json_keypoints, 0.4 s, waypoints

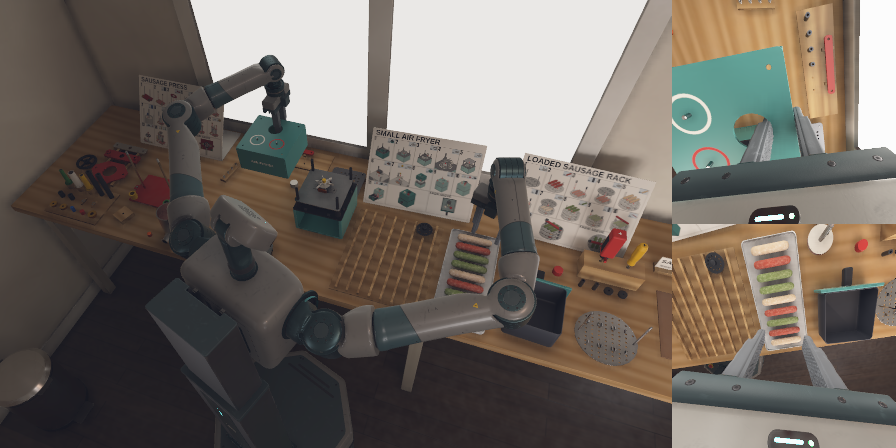R 625 -399 318, 0 0 -100, 0 -100 0, 62. L 660 445 283, 1 1 -100, 96 27 1, 31. Base. Camera -294 -598 1446, 48 40 -78, 61 -79 -4
{"right": {"points": [624.8, -399.0, 437.6, 624.6, -358.2, 317.5, 624.7, -440.3, 317.7]}, "left": {"points": [659.5, 444.3, 403.1, 684.8, 452.2, 283.3, 635.5, 438.1, 282.9]}, "base": [0.0, 0.0, 0.000]}

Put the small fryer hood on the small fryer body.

{"right": {"points": [624.6, -399.5, 437.9, 624.5, -358.6, 317.9, 624.6, -440.8, 318.0]}, "left": {"points": [673.5, 267.8, 449.9, 682.4, 271.7, 329.8, 663.0, 265.6, 329.9]}}
